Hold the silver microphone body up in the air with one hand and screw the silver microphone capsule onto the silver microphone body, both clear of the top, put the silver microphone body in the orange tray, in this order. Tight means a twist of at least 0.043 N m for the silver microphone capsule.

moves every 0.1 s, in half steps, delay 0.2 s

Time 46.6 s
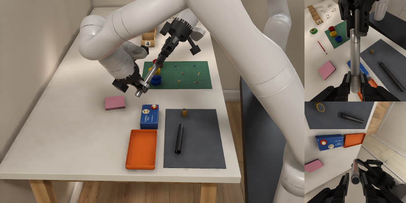C535 R501629485443558442523444421029e594527561 L487642470530579553577513437019e525542396

R500500500532470530500e508496469
R500500500519482517500e507498480
R502502498506494504500e502500494
hold
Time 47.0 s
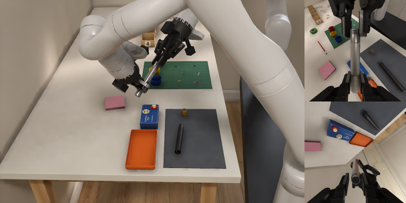C535 R501629485443558442553472420029e597525553 L487642470530579553577513437019e525542396

R500500500500500500484
hold
hold
hold
hold
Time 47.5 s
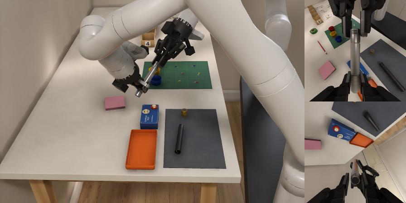C535 R501628485443558442554473420029e597525552 L487642470530579553577513437019e525542396

hold
hold
hold
R500500500498504498493
R500500500485516485504e497502514
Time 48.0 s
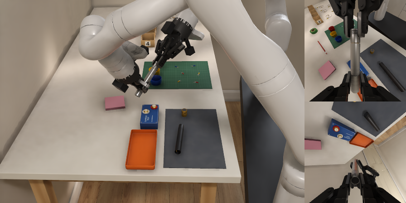C535 R501628485443558442554473420019e597525552 L487642470530579553577513438019e525542396

R500502500472528472500e492504528
R500502500466534468500e487506537
R500500500462536465500e487508545
R500500500461538461500e482512555
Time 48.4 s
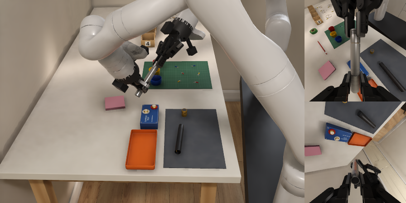C535 R501629485443558442541459418019e596526555 L487642470530579553577513437019e525543396

R498500500459540459500e478516559
R500500500455544459500e480516551
R500500500453546457500e485512537
R500502500447552450500e486512529
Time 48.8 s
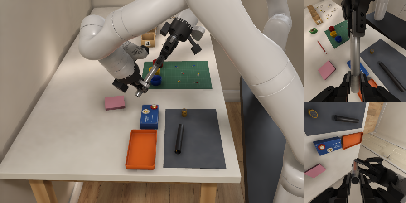C535 R501629485443559443500430428019e593528566 L487642470530579553577513437019e525542396

R498500500442556446500e488510525
R500500502442556446500e490508521
R500500500438560441500e491508519
R500500500438562441500e493506514
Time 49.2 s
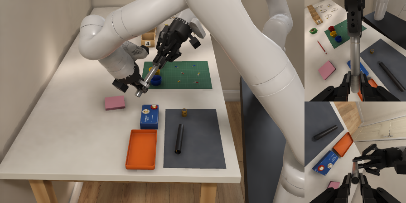C535 R501629485443559442452419465019e590530572 L487642470530579553577513437019e525542396

R500500500440560444500
R500502500436564439500
R500502500434566437500
R500500500438562441500
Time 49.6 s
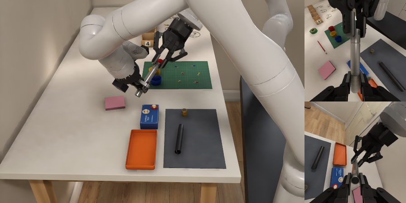C535 R501628485443558442420446524019e588532575 L487642470530580553577513437019e525542396

R500500502442558444500
R500500502442558444500
R500500500442558444500
R500500500442560444500
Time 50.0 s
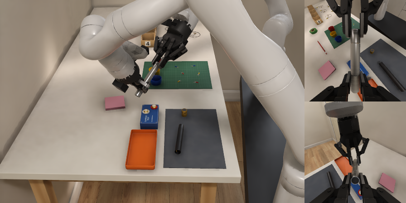C535 R501628485443558442433508574019e587533578 L487642470529579553577513437019e525542396

R500502500442560444500
R502502500442558444500
R502500500442558444500
R500500500442558442500
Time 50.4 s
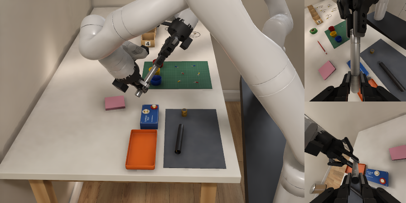C535 R501629485443558442486563577019e586534579 L487642470530580553577513437019e525542396

R500500500442558442500
R500500500442558444500
R502500500442558444500
R500500500442558444500
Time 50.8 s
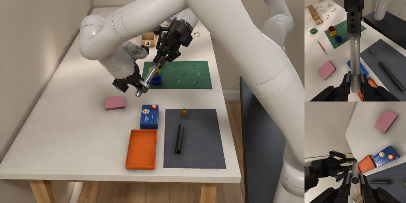C535 R501629485443558442547581535019e585535581 L487642470530579553577513437019e525542396

R500500500442556444500
R500500500444554446500
R500500500447550450500
R500500500451548454500
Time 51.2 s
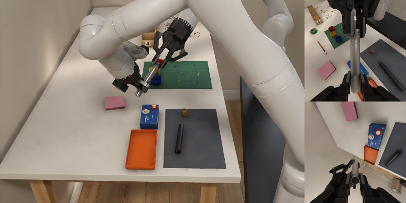C535 R501628485443558442581553474019e583537585 L487642470530579553577513437019e525542396

R500500500455544457500
R500500500459540459500
R500500500461538463500e465546546
R500500500470528474500e458552549
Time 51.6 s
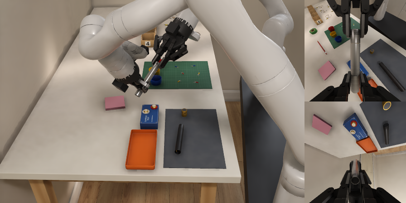C535 R501629485443558443573505432019e578543592 L487642470530579553577513437019e525542396

R500502502487512489500e478530527
Re493508508
hold
R500500500500500500510
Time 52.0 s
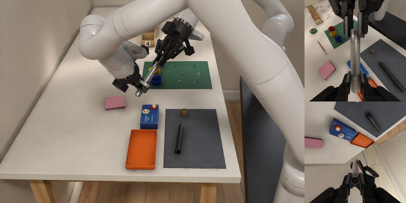C535 R501629485443558442556476421019e572550599 L487642470530580553577513437019e525542396

hold
hold
hold
hold
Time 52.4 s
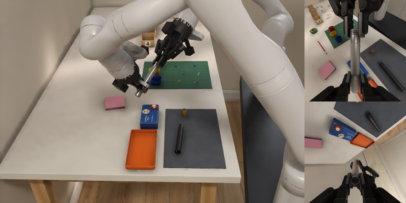C535 R501629485443558442556476421025e572551599 L487642470530579553577513438019e525542396

R500498498511488511500e520474479
R500498498528472526500e544444451
R500498500537462537500e544446447
R500500502543456541500e533462458
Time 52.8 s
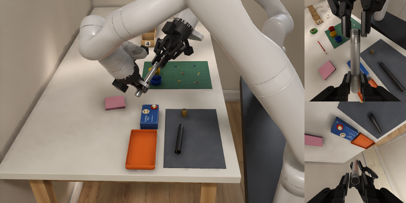C535 R501629485443558442562485423029e573548597 L487642470530579553577513437019e525542396

R502502500547452545500e525470464
R500500498553448550500e522474466
R502500500560442556500e520478469
R500498502566436563500e518480471
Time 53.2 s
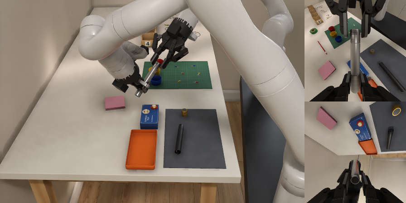C535 R501629485443558442581529449029e581539588 L487642470530579553577513437019e525542396

R500500500568434565500e514484475
R500500500562440559500
R502500500558442556500
R500500502558442556500
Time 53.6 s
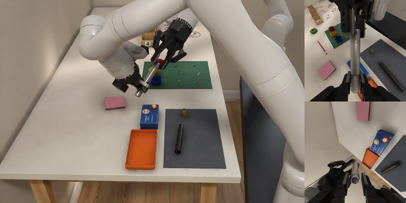C535 R501629485443558442566575511029e585536582 L487642470530579553577513437019e525542396

R498500502558442556500
R500498498558442556500
R500500500558442556500
R502500498558440556500
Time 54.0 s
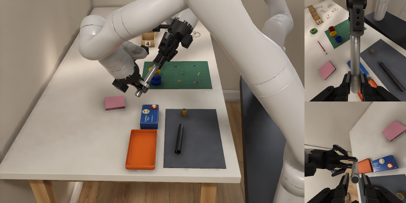C535 R501628485443558442512576564029e586534580 L487642470530579553577513437019e525542396

R500500500558442556500
R500500500558442556500
R500500500558442556500
R498500500558442556500
